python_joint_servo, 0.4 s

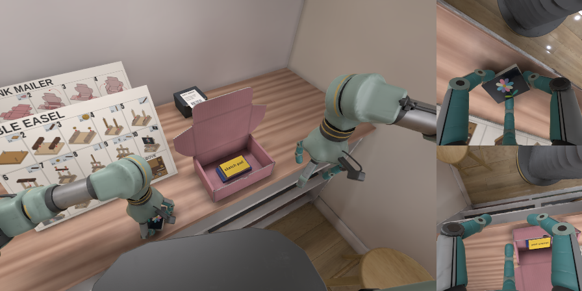R joints 72 63 -69 130 129 -122 37, 370 -291 950, 0 1 -100, 34 94 1, 70, tips 0 -43 146, 38 22 146, -38 21 146. L joints 53 37 -77 123 100 -119 111, 366 145 796, 0 0 -100, -99 17 0, 56, tips 0 35 146, 32 -18 146, -32 -18 146. Torso joints 372. Base. Head -8 49. Camera 103 -12 1404, 65 -9 -75, -14 -99 0
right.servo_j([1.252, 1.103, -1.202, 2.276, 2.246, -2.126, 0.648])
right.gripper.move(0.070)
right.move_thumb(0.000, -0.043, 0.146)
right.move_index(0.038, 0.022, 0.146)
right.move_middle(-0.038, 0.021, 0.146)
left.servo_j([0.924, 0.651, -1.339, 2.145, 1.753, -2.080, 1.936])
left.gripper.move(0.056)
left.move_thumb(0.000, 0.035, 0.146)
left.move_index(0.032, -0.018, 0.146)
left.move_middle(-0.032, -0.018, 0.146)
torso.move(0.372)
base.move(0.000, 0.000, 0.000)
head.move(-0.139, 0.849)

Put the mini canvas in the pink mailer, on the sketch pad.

right.servo_j([1.248, 1.103, -1.201, 2.276, 2.242, -2.124, 0.646])
right.gripper.move(0.071)
right.move_index(0.037, 0.021, 0.146)
right.move_middle(-0.037, 0.021, 0.146)
left.servo_j([1.026, 0.661, -1.351, 2.202, 1.879, -2.120, 2.020])
left.gripper.move(0.041)
left.move_thumb(0.000, 0.022, 0.143)
left.move_index(0.015, -0.008, 0.141)
left.move_middle(-0.015, -0.010, 0.141)
torso.move(0.374)
